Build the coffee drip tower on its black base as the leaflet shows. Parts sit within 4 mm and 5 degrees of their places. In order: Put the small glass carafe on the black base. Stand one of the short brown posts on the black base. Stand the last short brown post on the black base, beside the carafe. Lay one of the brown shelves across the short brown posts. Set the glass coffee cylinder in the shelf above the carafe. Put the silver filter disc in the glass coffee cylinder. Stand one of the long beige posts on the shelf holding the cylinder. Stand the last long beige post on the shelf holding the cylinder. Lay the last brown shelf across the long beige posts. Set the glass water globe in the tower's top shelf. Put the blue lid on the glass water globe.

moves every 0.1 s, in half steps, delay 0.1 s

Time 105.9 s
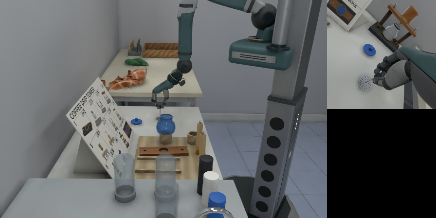C522 R496633588500600500400500505005t515536624i525556625m506556625e532492589

R496480501
R490458499
R471438499
R453428497
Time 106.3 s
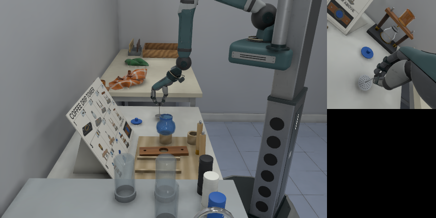C522 R494627587500600500400500505005t515536624i525556625m507556625e534488589

R434424495
R428424495500498500500
R423424496
R422424496500498500500
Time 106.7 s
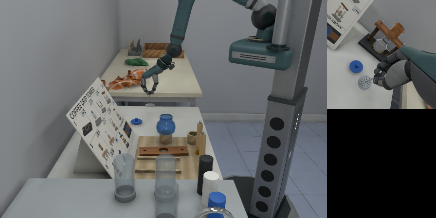C522 R483614587500600500400500504005t515536624i525556625m507556625e539477588

R419428497
R419430497
R418432494500498500500
R418432494
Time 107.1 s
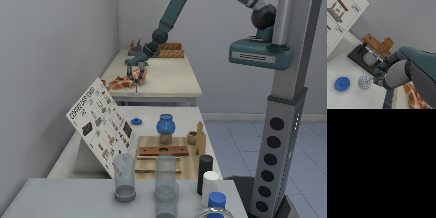C522 R466598586500600500400500503005t515536624i525556625m507556625e543472587

R415434496
R413436495499498502500
R411442494
R410446494
